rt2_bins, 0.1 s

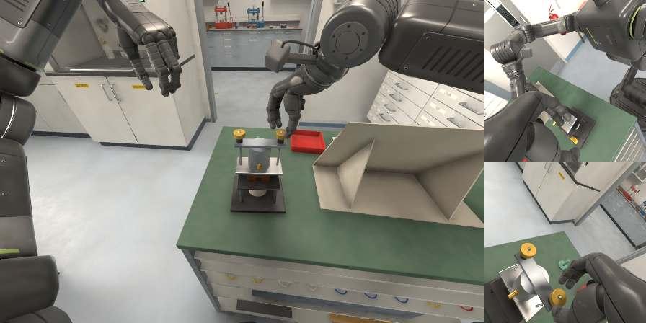R 491 56 244, 0 0 -100, 76 64 0, 32, tips 15 24 124, 24 72 125, 6 72 125, -10 40 65, -21 39 59. L 413 299 347, 0 0 -100, 22 98 0, 42, tips 15 -18 124, 23 -75 125, 6 -75 125, -10 -40 66, -21 -39 59. Base. Head 18 37. Camera 117 28 463, 71 24 -66, 30 -95 -2

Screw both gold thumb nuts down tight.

0 128 128 127 128 128 128 161 128 128 128 128 128 128 128 128 128 128 128 128 128 128 128 128 128 128 128 128 128 144 128 128 128 128 128 128 128 128 128 128 128 128 128 128 128 128 128 128 128 128
